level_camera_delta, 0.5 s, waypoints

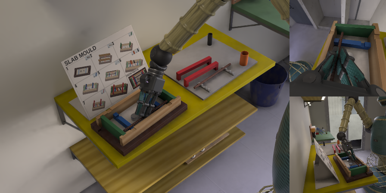R -79 1072 1069, -35 72 -60, -65 28 71, 9. Base. Camera 1141, -5 68 73, 100 7 0

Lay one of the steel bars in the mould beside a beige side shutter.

R500504500500500500491 B500500500
